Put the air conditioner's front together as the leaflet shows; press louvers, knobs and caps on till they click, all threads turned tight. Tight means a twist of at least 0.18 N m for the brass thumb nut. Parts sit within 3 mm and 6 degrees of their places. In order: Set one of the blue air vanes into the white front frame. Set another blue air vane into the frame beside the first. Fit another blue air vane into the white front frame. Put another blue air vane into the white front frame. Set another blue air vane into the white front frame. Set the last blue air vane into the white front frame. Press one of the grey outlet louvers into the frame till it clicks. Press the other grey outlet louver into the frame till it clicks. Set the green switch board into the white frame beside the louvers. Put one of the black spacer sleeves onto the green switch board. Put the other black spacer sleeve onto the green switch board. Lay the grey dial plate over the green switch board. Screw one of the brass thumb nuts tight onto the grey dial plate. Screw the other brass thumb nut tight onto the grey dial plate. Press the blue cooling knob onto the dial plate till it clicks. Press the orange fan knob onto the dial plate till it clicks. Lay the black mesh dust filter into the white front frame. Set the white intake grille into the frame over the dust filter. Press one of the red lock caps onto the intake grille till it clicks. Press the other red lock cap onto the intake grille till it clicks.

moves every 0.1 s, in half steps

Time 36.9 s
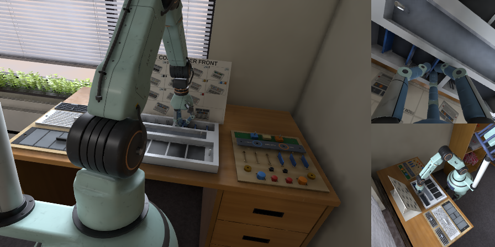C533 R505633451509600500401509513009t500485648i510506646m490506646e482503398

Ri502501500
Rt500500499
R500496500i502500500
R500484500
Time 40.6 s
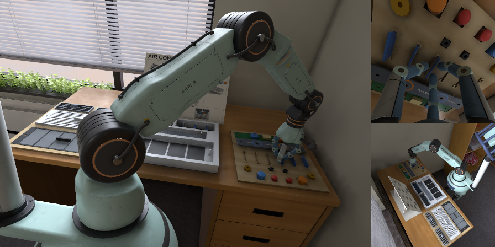C533 R601635407499600500401499510021t500481647i516509646m484509647e533524380

hold
R500502500500500500500
hold
Rt500505500i496498500m505497500
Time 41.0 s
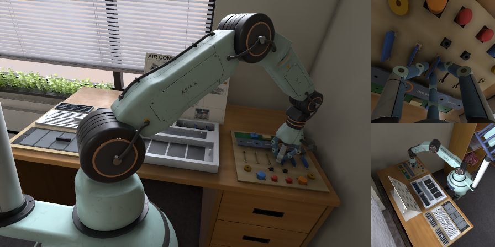C533 R601636407498600500401498510021t500481647i516509646m484509647e534525380

hold
Rt500506500i496498500m505497500
Rt500505500i496498500m505497500
Rt500505500i496498500m505497500
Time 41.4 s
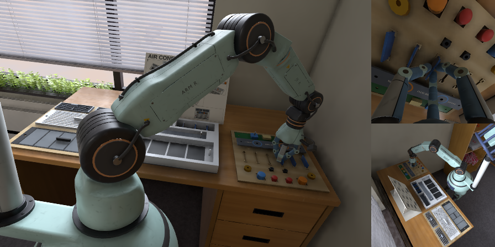C533 R601636407498600500401498510009t500488647i511507647m489506647e534525380

Ri496497500m505497500
Rt500500499i496497500m501500499
Ri495497500
Ri495496499m499500499
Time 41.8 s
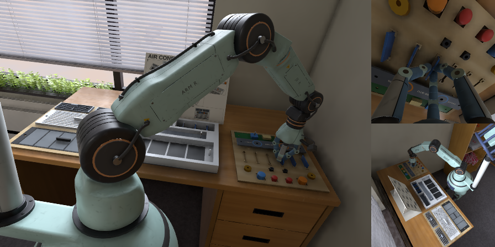C533 R601636407498600500401498510005t500487647i508505648m491506647e534525380

Rt500504498i498498498m504497498
Rt500508497i495496496m508495496
Rt500510496i492494494m511493494
Rm509494495
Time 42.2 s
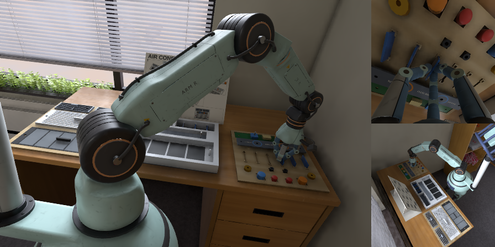C533 R601636407498600500401498510002t500489647i507505647m494505646e534525380

hold
Rm507494495
Ri492493494
hold
R500494500
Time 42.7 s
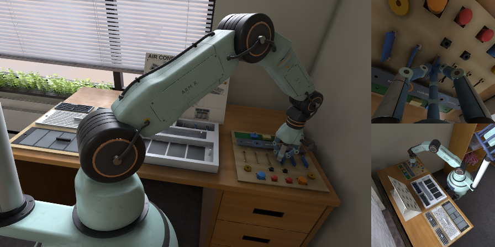C533 R601636407498600500401498510001t500489647i507504646m494505646e534525380

R500484500
R496464500m506493496
R490440504
R468432513500498500500
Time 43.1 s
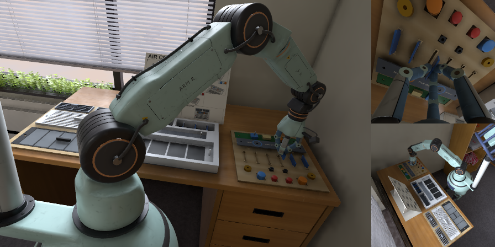C533 R599626407499600500400499510001t500489647i507504646m494504646e531520379

R434440527500496500500
R406460538500494500500
R391480545500492500500i493493495
R388496547500492500500
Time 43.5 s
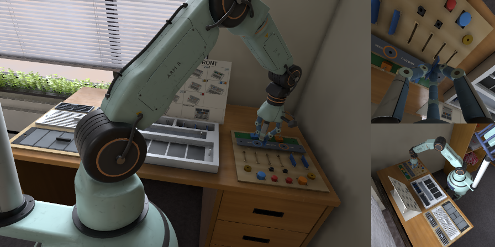C533 R578619416500600500400500505001t500489647i507504646m494504646e517508381

R388502547500492500500
R388502547500492500500
R385500546500492500500
R387500545500492500500
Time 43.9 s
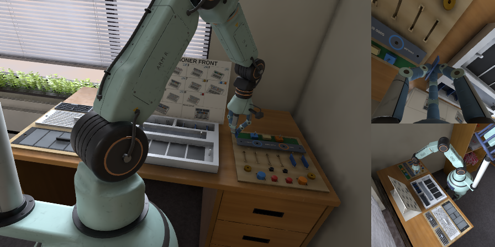C533 R553619426501600500400501499001t500489647i507504646m494504646e503500383

R388500547501492502500
R388500547499492503500
R388500547498492501500
R388500547500492500500
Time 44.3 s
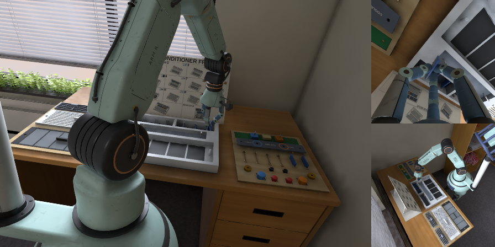C533 R528619436501600499400501493001t500489647i507504646m494504646e491496385

R387500545500494500500i494493496m506492496
R387500545501494502500
R386500548501492502500
R389502546500492500500
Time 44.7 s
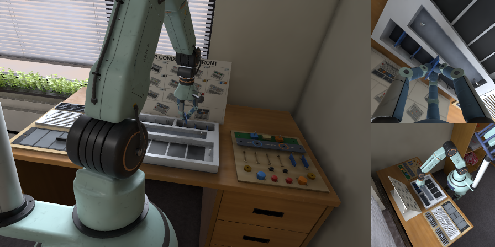C533 R503619446502600499401502487001t500489647i507504646m494504646e481495388

R401506541500492500500
R416514536501494502500
R439526527501496502500
R465530515
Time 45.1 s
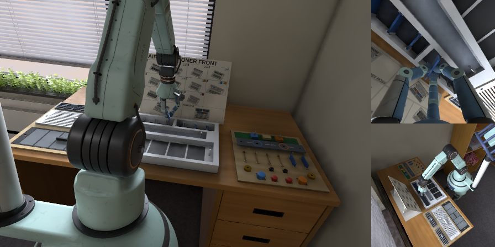C533 R487623453502600499401502483001t500489647i507504646m494504646e475497392

R485524507
R495514503
Ri494493495m504492496
R500502500
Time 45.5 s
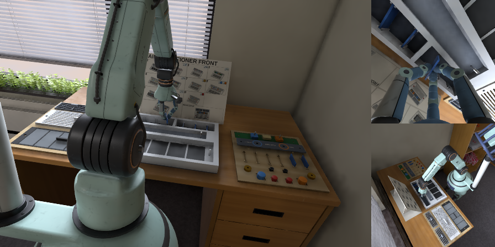C533 R486626453502600499401502483001t500489647i507504646m494504646e475499395

R502502499
hold
hold
hold
R500502500502500499500
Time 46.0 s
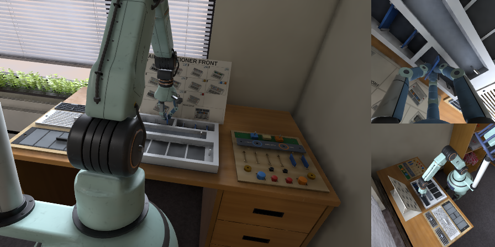C533 R486626453502600500401502483001t500488647i507504646m494504646e475499395

R499504498504498495500
R498506497503498493500
R499508498
R500508500500506500500
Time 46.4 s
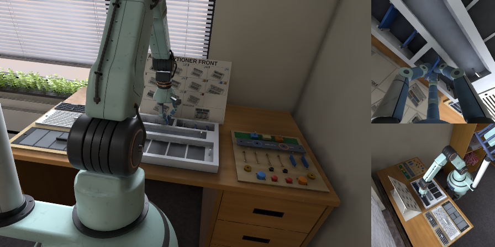C533 R486628453505600501402505483001t500488647i507504646m494504646e474499395

R500508500500516500500
R500506500500524500500
R501506502500530500500
R501504502500532500500
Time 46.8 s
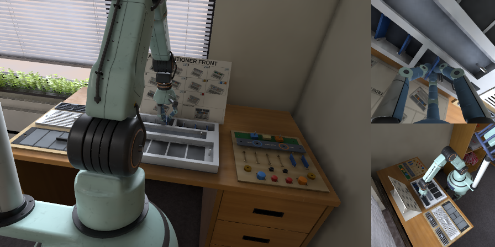C533 R486629453505600500400505502001t500488647i507504646m494504646e474500396

R501504502500528500500
R498506501500518500500t501510495i495493496
R500510500500508500500
R500510500
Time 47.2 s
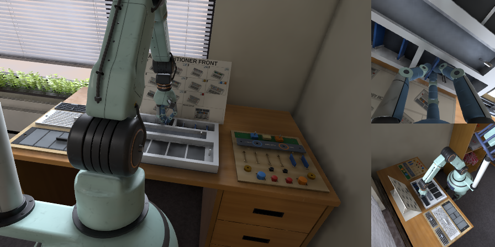C533 R486631453505600500401505514001t500488647i507504646m494504646e474501397

R500510500
R500510500
R500510500
R500508500
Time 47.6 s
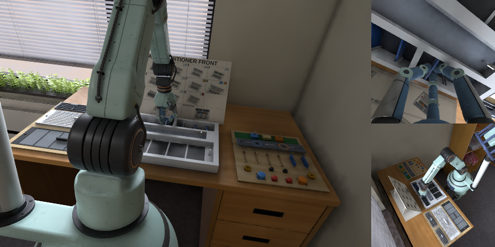C533 R486633453505600500401505514001t500488647i507504646m494504646e475502398

hold
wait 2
R500498500t500505498i497497498m502496498
Rt500501500i499500500m501500500
Rt500498500i502501500m498501500
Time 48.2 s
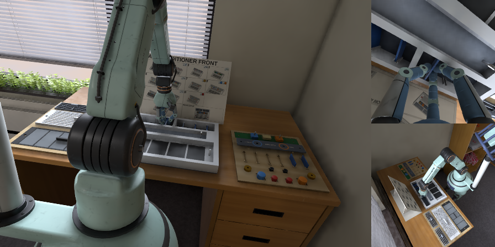C533 R486633453505600500401505514003t500488647i507504647m493504646e475502398

Rt500496500i504502500m496502500
Rt500497499
hold
Rt500501500i502501500m497501500
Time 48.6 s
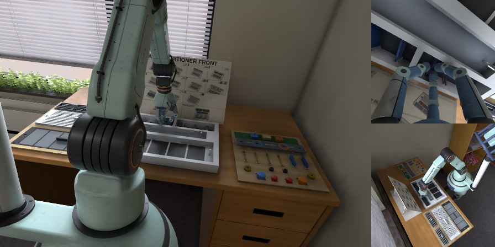C533 R486633453505600500401505514010t500484647i510506646m490506646e475502398

Rt500501500i502501500m498501500
Ri503501500
R500498500
R500488500
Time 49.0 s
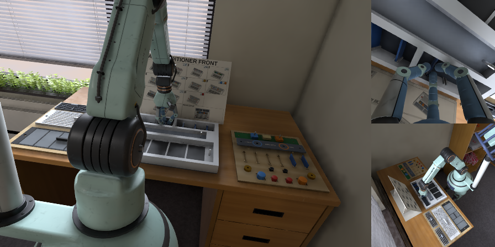C533 R486633453505600500401505514011t500485647i512507646m489507646e475502398

R502476499t500495500i505503500m495503500
R513454494
R532438487i503502500
R567448475t500499500
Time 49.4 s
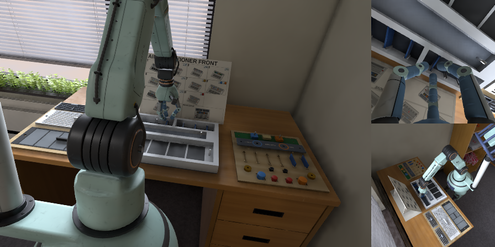C533 R489623452505600500401505514021t500481647i516509646m484509646e475497392

R599472462
R616488456499500503500
R622496454
R624500453498498501500
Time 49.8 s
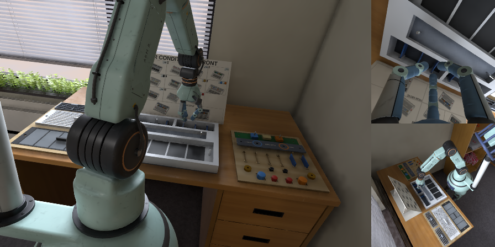C533 R513619443503600500401503514022t500481647i516509646m484510646e483495387

R620502454
R622502454
R622500454
R622500454500500500500
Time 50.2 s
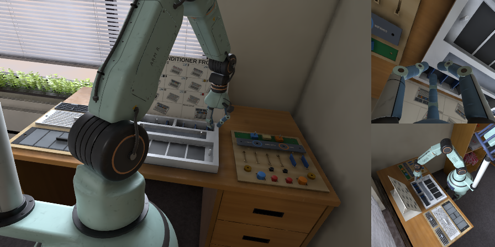C533 R540620433502600500401502513022t500481647i516509646m484510646e495498385

R620500454500498500500
R620500454
R621500455
R622502454498500501500
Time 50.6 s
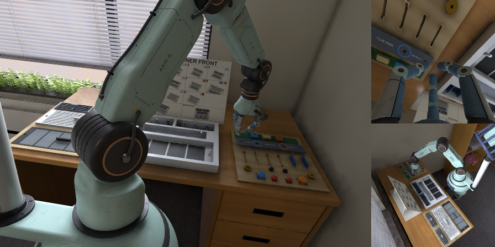C533 R566620423501600500401501512022t500481647i516509646m484510646e508503383

R621502452
R620500454
R618500455
R613504458500498500500
